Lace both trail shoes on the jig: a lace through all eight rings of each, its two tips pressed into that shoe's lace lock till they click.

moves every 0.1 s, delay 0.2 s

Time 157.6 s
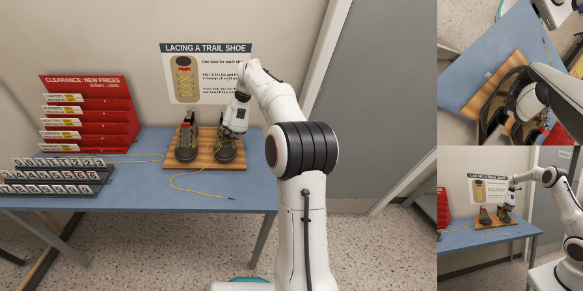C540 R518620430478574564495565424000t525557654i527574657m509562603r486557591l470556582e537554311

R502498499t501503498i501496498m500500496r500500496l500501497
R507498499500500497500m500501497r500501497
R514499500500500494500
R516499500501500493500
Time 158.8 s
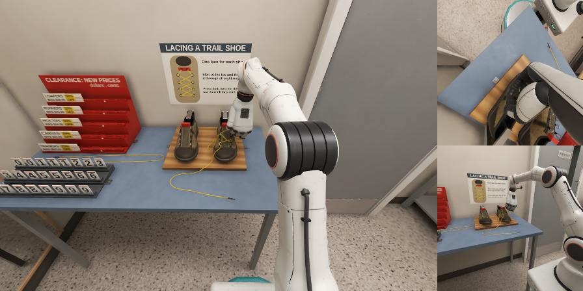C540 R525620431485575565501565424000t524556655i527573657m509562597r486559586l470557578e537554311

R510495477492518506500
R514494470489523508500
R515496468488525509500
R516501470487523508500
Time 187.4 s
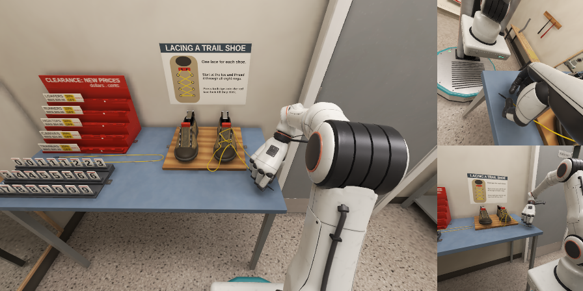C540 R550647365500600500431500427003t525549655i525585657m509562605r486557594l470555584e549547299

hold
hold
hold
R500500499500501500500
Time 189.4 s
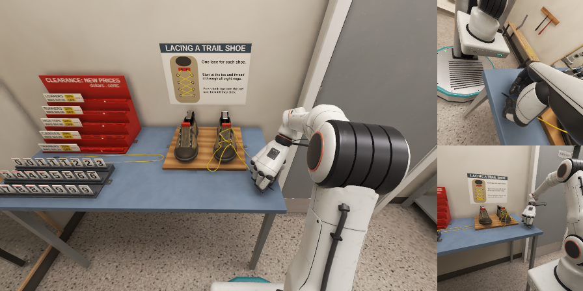C540 R551650365500600500428500431003t524549654i525584656m509562605r486557594l470555584e550547299

Rt500505500i500496501
R501503500t500504500i500496501
Rt500503500i500496501
Rt500503500i500496501
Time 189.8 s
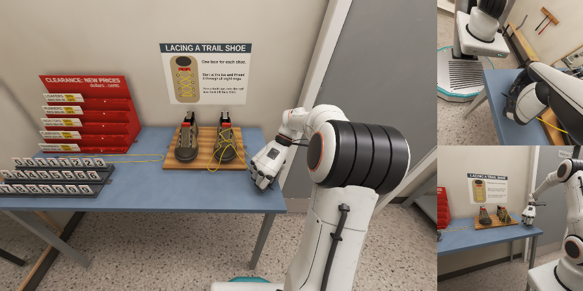C540 R551650365500600499428500431000t525553654i526580656m509562605r486557594l470555584e550547300

Rt500503500i500496501
Rt500503500i500497501
Rt500503500i500498501
Rt500502499i500498500m500500499
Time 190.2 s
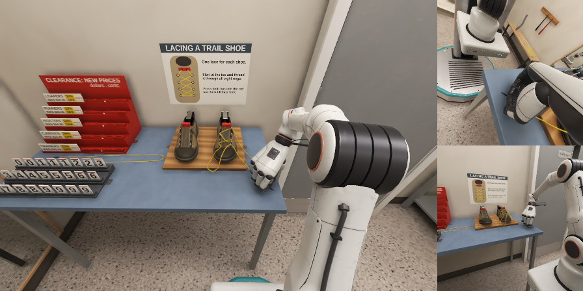C540 R551650365500600499428500431000t525556654i526576656m509562605r486557594l470555584e550547300

Rt501510495i502491496m500500496r500500497l500501497
Rt502517491i503484491m500499495r500500496l501500496
Rt503519489i504482489m500500495r500500496l501501496
Rm500500495r500500496l501501496
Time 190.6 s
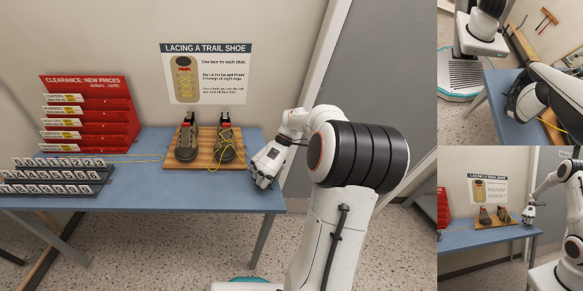C540 R551650365500600499428500431000t525557654i527575656m509562602r486557591l470556582e550547300

Rm500500496r500500496
Rm500500496r500501496l500501497
Rm500500496r500501496l500501497
Rm500500496r500501496l500501497
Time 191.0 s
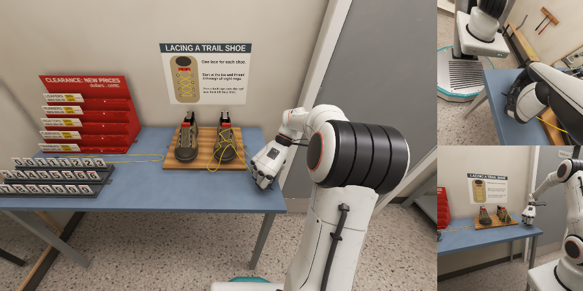C540 R551650365500600499428500431000t524558654i526575656m509562596r486557586l470557578e550547300

Rm500500496r499501496l500501497
hold
R501502499m500501497r499502497l500501498
R501499499
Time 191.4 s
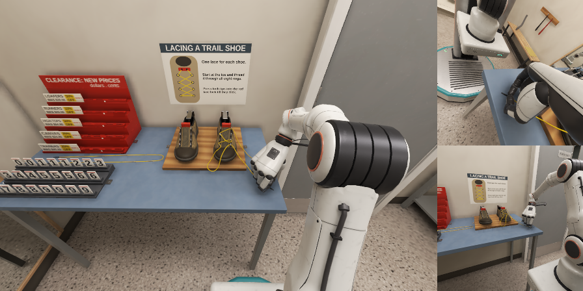C540 R551650365500600499428500431000t524558654i526575656m510562591r486559581l469559574e550547300

R501495499
R502489498
R503485496
R503489496
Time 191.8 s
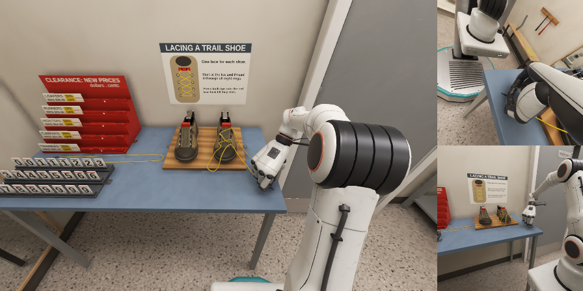C540 R551648365500600500428500431000t524558654i526575656m510563589r485560580l469559573e550547298

hold
hold
hold
hold
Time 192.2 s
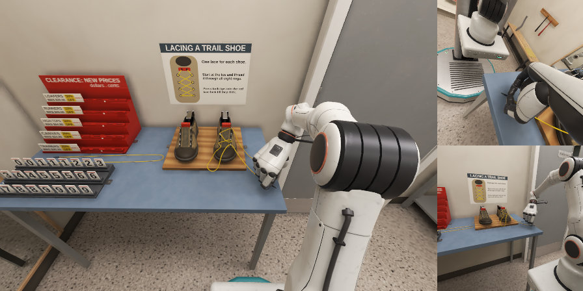C540 R552645364500600500428500431000t524558654i526575656m510563589r485560580l469559573e550546297

hold
hold
hold
hold
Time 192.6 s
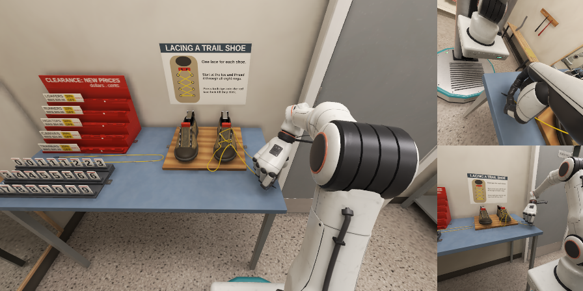C540 R552645364500600499428500431000t524558654i526575656m510563589r485560580l469559573e550546297

hold
R507484492502500499500
R515468483505500497500
R521456477507499496500
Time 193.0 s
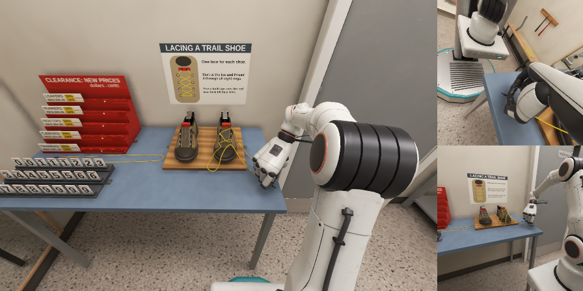C540 R553643363501600500428501431000t524558654i526575656m510563589r485560580l469559573e549545295

R524453474506499495500
R526449473506499495500
R525449473506499495500
R525450473505499495500
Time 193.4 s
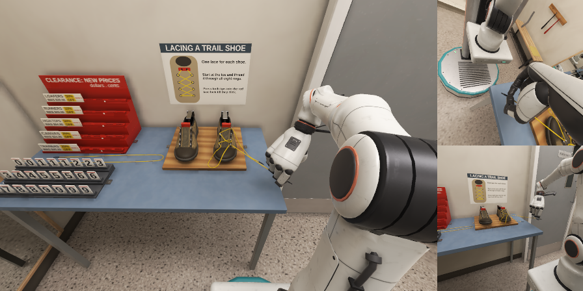C540 R564623353507599512429513430000t524558654i526575656m510563589r485560580l469559573e546539276

R524452474505499494500
R524454476505499494500
R521458478504499495500
R516468484502498495500
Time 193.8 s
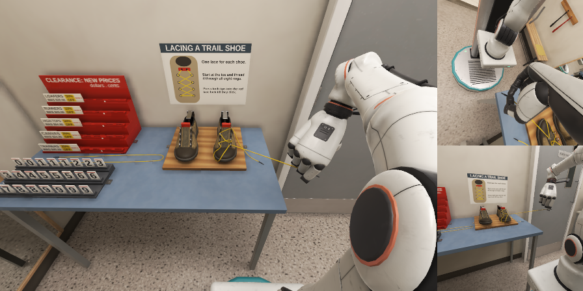C540 R575601342513596524432526431000t524558654i526575656m510563589r485560580l469559573e541537261

R510478492501495495500
R501490503500488493500
R492501512498480490500
R484509522497470486500
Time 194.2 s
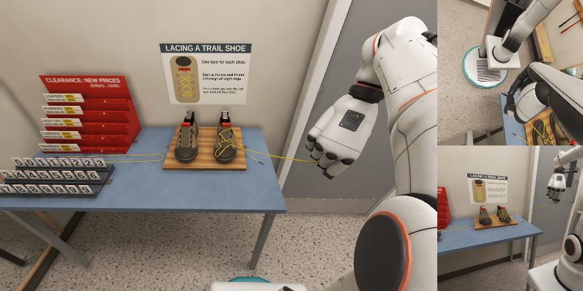C540 R579590339518594529442534426000t524558654i526575656m510563589r485560580l469559573e539537257

R479512529497461483500
R478512531497457482500
R478512531497456482500
R479512531496456482500
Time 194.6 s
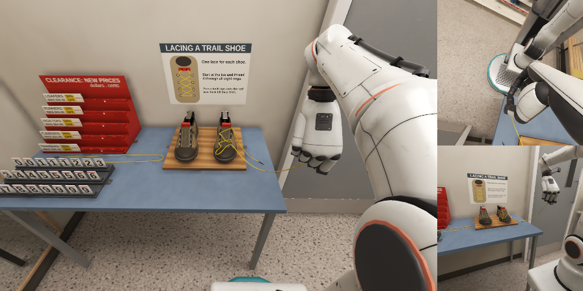C540 R571595351522591536498537407000t524558654i526575656m510563589r485560580l469559573e540537258

R479512533493455483500
R479512534490456483500
R480512534488456483500
R480511534487457484500
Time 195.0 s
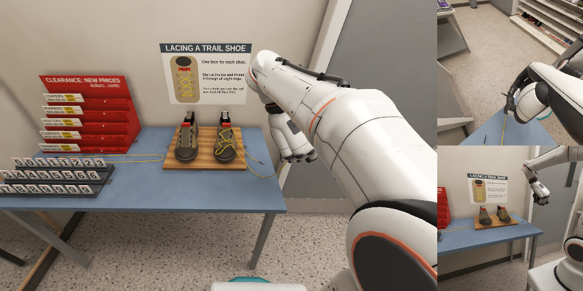C540 R562600366521590539565517426000t524558654i526575656m510563589r485560580l469559573e540537261

R480511535486457484500
R480511535486457484500
R480512535487456484500
R480511535488456486500
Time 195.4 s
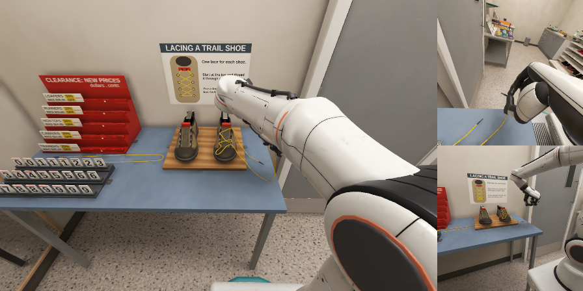C540 R552605381521593531597485482000t524558654i526575656m510563589r485560580l469559573e538537266

R480511536488455487500
R480510536489455488500
R480510536489454489500
R481509534490457490500
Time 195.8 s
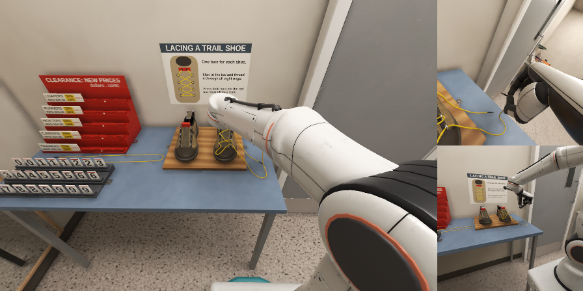C540 R543610397523594525581468549000t524558654i526575656m510563589r485560580l469559573e538537266

R483507529492463492500
R482503522495470494500
R480499514498479497500
R475495506499487498500
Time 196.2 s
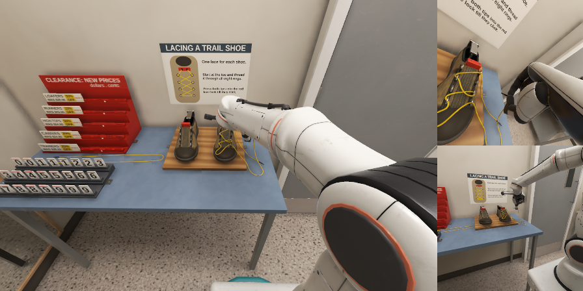C540 R534614410524595522537470588000t524558654i526575656m510563589r485560580l469559573e538537268

R470493501501493499500
R464491497
R462491495502499501500
R469499495
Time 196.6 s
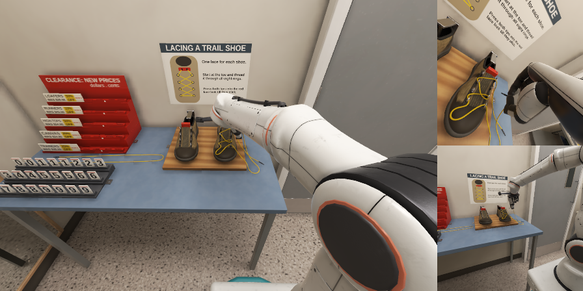C540 R521612411523594525524470592000t524558654i526575656m510563589r485560580l469559573e537538269

R480511496
R491525497501499500500
R497533498
R501530499
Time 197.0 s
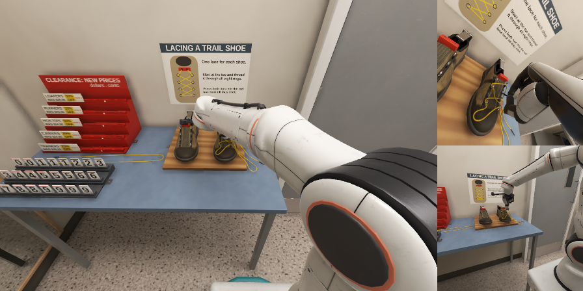C540 R510616410523594527523468592000t524558654i526575656m510563589r485560580l469559573e535538271

R501520502
R501509508
R502500513
R502497510
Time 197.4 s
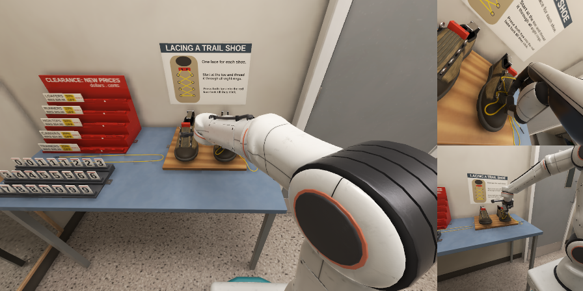C540 R510626412523593527523468592000t524558654i526575656m510563589r485560580l469559573e533539275

R501498503501500500500
hold
R500499499
hold
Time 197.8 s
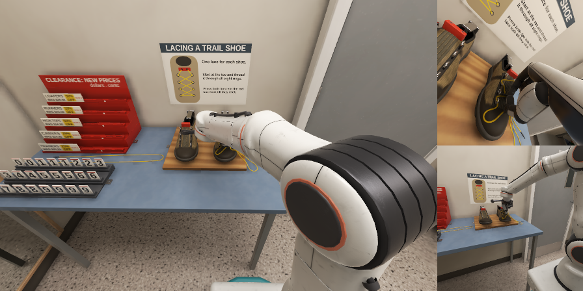C540 R510625414523593527523468592000t524558654i526575656m510563589r485560580l469559573e532539277

hold
hold
hold
hold
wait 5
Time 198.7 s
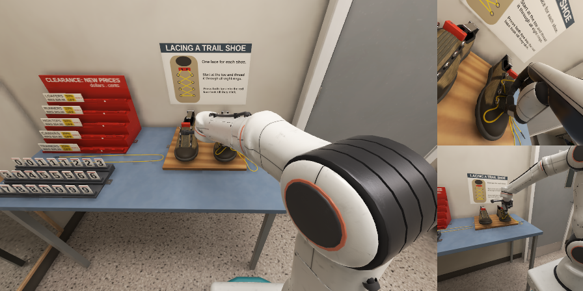C540 R510625414523593527523467592000t524558654i526575656m510563589r485560580l469559573e532539277

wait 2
R501500500
R501500502
R500500502
R499500500
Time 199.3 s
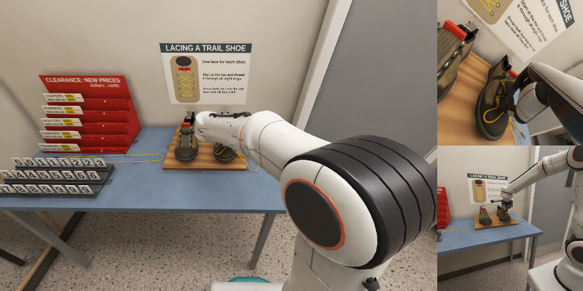C540 R510626415523593527523467592000t524558654i526575656m510563589r485560580l469559573e532539277

R497500500
R495500500
hold
hold
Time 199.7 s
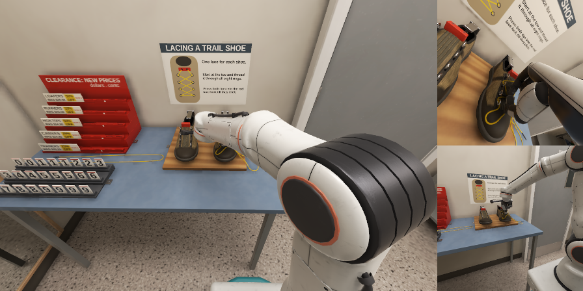C540 R509626415523593527523467592000t524558654i526575656m510563589r485560580l469559573e532540278

hold
hold
R497500500
R493500501
R494500501
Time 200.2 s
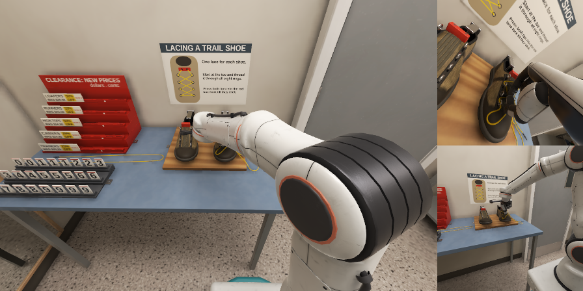C540 R508626416523593527523467592000t524558654i526575656m510563589r485560580l469559573e531540279

hold
hold
hold
hold
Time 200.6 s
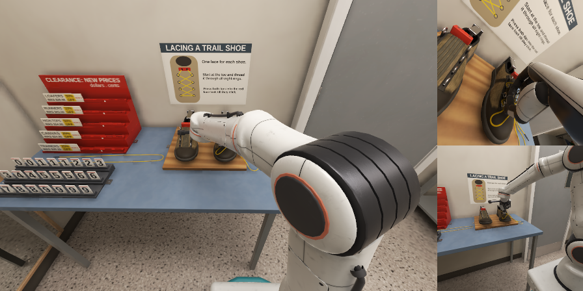C540 R506626416523593527523467592000t524558654i526575656m510563589r485560580l469559573e531540280

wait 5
R498500500
R495500500
R496499500
hold
